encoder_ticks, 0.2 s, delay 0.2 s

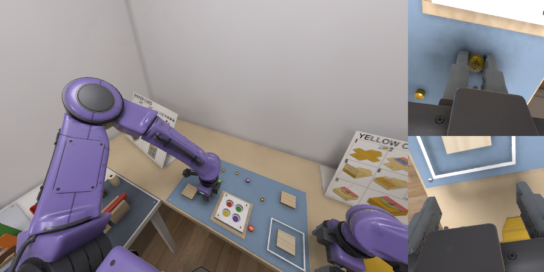R joints 162 52 11 139 -54 -66 -12, 345 -257 60, 0 0 -100, 100 -10 0, 94. L joints 135 22 34 123 -50 -51 -14, 399 126 17, 0 0 -100, -100 9 0, 20. Torso joints 718. Base. Camera 129 32 590, 71 29 -64, 38 -92 0
3889,2638,2176,3635,1436,1292,1908,94,3582,2301,2439,3444,1480,1464,1890,20,718,0,0,2048

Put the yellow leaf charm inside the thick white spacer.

3890,2638,2176,3635,1436,1292,1908,94,3609,2324,2468,3453,1518,1414,1836,16,718,0,0,2048
